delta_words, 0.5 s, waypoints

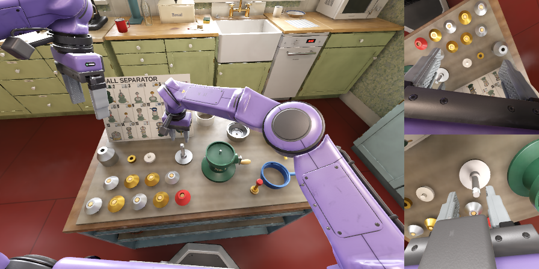R -88 496 406, 0 100 0, 99 0 -16, 46. L -278 252 309, -16 96 -24, -83 0 55, 94. Base. Camera 642, 0 76 65, 100 0 0

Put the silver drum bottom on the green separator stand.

R right 5 down 43 near 12 B500500500
